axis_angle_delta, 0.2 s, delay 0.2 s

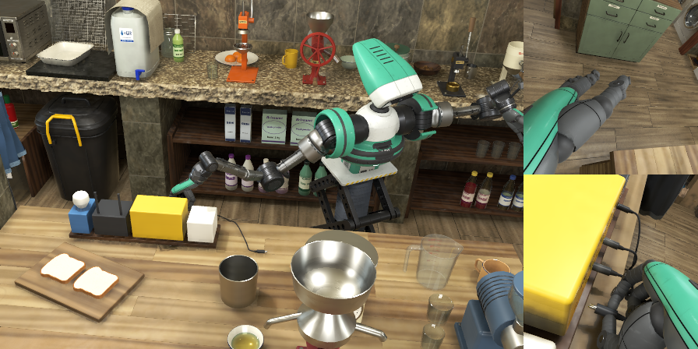R 46 -827 35, 28 -11 -95, -55 -83 -7, 0, tips 18 35 106, 19 55 108, 6 45 62, -10 43 55, -22 42 50. L 501 287 334, 63 -50 -59, -38 -86 34, 48, tips 69 -87 87, 34 -144 97, 5 -157 98, -23 -148 94, -49 -123 83. Base. Camera 1586 -1233 1209, -76 36 -54, 41 91 3

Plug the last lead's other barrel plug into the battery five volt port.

right position: 1.1 -0.5 0.2; rotation: 0.37 0.82 -0.44 2.3; gripper: 0.0; thumb: 0.1 1.0 -0.4; index: 0.1 -0.9 -0.5; middle: 0.0 0.0 0.0; ring: 0.0 0.0 0.1; little: 0.0 0.0 0.0
left position: 0.0 0.0 0.0; rotation: 0.56 0.18 0.81 0.1; index: 0.0 -0.2 -0.3; little: 0.0 -0.1 -0.1
base: 0.0 0.0 0.0
